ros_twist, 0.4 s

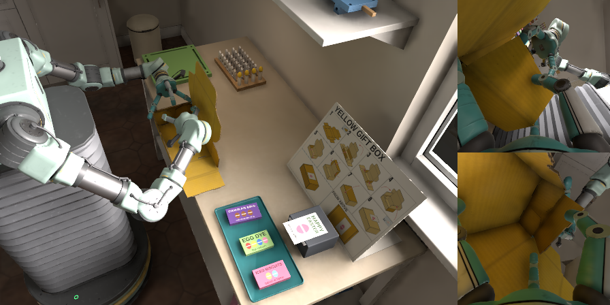R 517 17 95, 6 85 -53, 2 53 85, 138, tips 0 -105 130, 55 32 147, -55 32 147. L 518 97 118, -6 -100 -5, 1 -5 100, 135, tips 0 4 145, 100 -50 127, -97 -53 128. Base. Camera 223 -961 1036, 31 60 -74, 90 -44 2

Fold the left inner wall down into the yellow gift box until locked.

right_twist: {linear: {x: 0.000, y: 0.000, z: 0.000}, angular: {x: 0.00, y: 0.00, z: 0.00}}
right_gripper: {position: 0.142}
right_thumb: {thumb_x: 0.000, thumb_y: -0.012, thumb_z: -0.006}
right_index: {index_x: 0.000, index_y: 0.000, index_z: 0.000}
right_middle: {middle_x: 0.000, middle_y: 0.000, middle_z: 0.000}
left_twist: {linear: {x: -0.002, y: 0.001, z: -0.021}, angular: {x: 0.00, y: 0.00, z: 0.00}}
left_gripper: {position: 0.133}
left_thumb: {thumb_x: 0.000, thumb_y: 0.000, thumb_z: 0.000}
left_index: {index_x: -0.015, index_y: -0.035, index_z: -0.002}
left_middle: {middle_x: 0.000, middle_y: -0.014, middle_z: -0.007}
cmd_vel: {linear: {x: 0.000, y: 0.000}, angular: {z: 0.000}}
